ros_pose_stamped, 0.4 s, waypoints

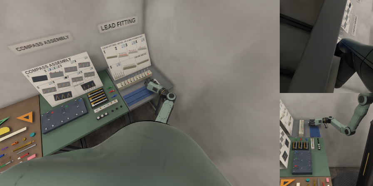R 709 73 832, 93 29 -24, -25 95 19, 0, tips 22 43 128, 24 70 131, 8 52 89, -13 49 80. Base. Head 14 56. Camera 99 18 1531, 54 14 -83, 25 -97 0
pose: {position: {x: 0.7091, y: 0.0731, z: 0.8319}, orientation: {x: -0.042, y: 0.785, z: 0.151, w: 0.599}}
gripper: {position: 0.0000}
thumb: {thumb_x: 0.0217, thumb_y: 0.0434, thumb_z: 0.1282}
index: {index_x: 0.0243, index_y: 0.0699, index_z: 0.1309}
middle: {middle_x: 0.0082, middle_y: 0.0522, middle_z: 0.0894}
ring: {ring_x: -0.0134, ring_y: 0.0488, ring_z: 0.0800}
base: {forward: 0.0000, left: 0.0000, turn_left: 0.000}
head: {pan: 0.250, tilt: 0.980}

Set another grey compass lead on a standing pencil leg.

pose: {position: {x: 0.7091, y: 0.0729, z: 0.8288}, orientation: {x: -0.042, y: 0.785, z: 0.151, w: 0.599}}
gripper: {position: 0.0005}
thumb: {thumb_x: 0.0228, thumb_y: 0.0477, thumb_z: 0.1292}
index: {index_x: 0.0253, index_y: 0.0649, index_z: 0.1309}
middle: {middle_x: 0.0082, middle_y: 0.0522, middle_z: 0.0896}
ring: {ring_x: -0.0134, ring_y: 0.0488, ring_z: 0.0801}
